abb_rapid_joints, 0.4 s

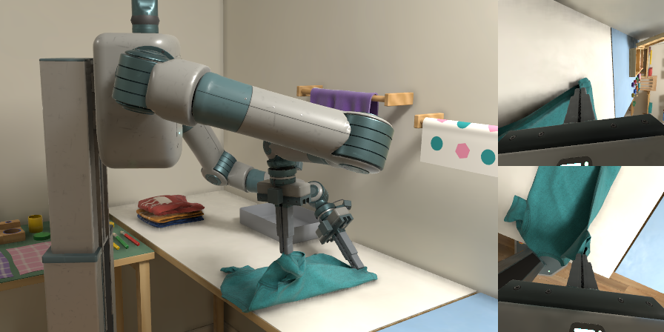R joints 77 19 -106 129 65 -87 67, 388 -44 157, 6 -4 -100, 73 -68 8, 2. L joints 23 36 -42 89 72 -44 48, 626 149 27, 37 -65 -66, 33 -58 75, 2. Torso joints 818. Base. Camera 193 -1339 631, 8 98 -20, 100 -8 1
T_ROB_R: MoveAbsJ [76.8,19.2,-105.9,129.4,64.9,-86.7,66.7], vmax, fine, tool0;
T_ROB_R: g_MoveTo 2.1;
T_ROB_L: MoveAbsJ [23.3,36.4,-42.5,89.3,71.7,-44.0,48.3], vmax, fine, tool0;
T_ROB_L: g_MoveTo 2.4;
Set_torso [818.3];
Set_base [0.0,0.0,0.0];

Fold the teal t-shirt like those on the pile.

T_ROB_R: MoveAbsJ [76.9,24.5,-104.1,129.0,67.9,-82.8,62.4], vmax, fine, tool0;
T_ROB_R: g_MoveTo 4.3;
T_ROB_L: MoveAbsJ [23.2,36.4,-42.4,89.3,71.7,-44.0,48.2], vmax, fine, tool0;
T_ROB_L: g_MoveTo 0.0;
